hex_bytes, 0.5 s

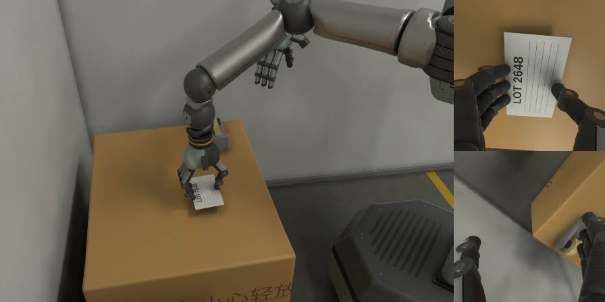R 153 623 1220, 0 100 0, -59 0 -80, 126, tips 0 -75 145, 23 74 147, 0 74 147, -23 74 147. L -63 795 890, 1 100 0, 97 -1 24, 53, tips 0 38 145, 23 -33 147, 0 -32 147, -23 -32 147. Camera 1362, 0 60 80, 100 0 0

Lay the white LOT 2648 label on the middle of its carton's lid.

8007FF800800800800000800800800800800800800800800800800800B575558E48008008009A3800800800800800800800800800800800800
